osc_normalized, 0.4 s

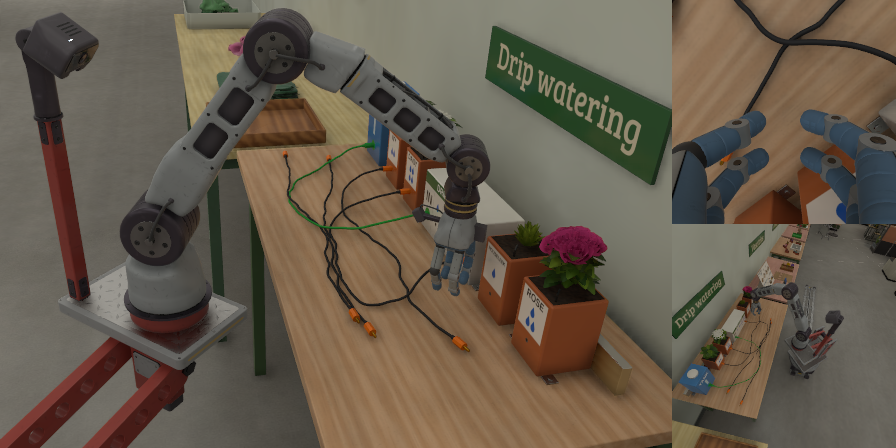R 559 -507 82, 0 0 -100, 100 5 0, 28, tips 18 -22 146, 18 22 146, -18 22 147, -18 -22 147. Base. Camera -491 -859 777, 76 45 -47, 52 -85 4

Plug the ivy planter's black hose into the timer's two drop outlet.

[-0.185, -0.113, -0.049, 0.027, -0.010, -0.412, 0.55, 0.000, 0.000, 0.000, 0.000, 0.000, 0.000, 0.000, 0.000, 0.000, 0.000, 0.000, 0.000, 0.000, 0.000, 0.000]
